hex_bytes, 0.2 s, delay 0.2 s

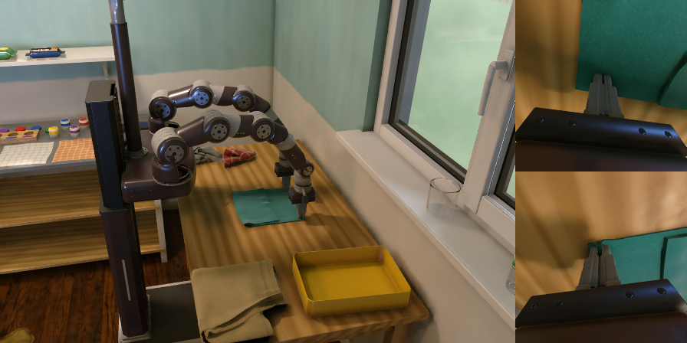R 186 1058 1540, 1 100 2, -97 1 -23, 6. L 137 1058 1751, 1 100 0, -97 1 -23, 1. Base. Camera 1074, 1 49 87, 100 -1 0

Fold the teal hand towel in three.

80180C7F47EF804803FFF8008057FA800800800F14800800800
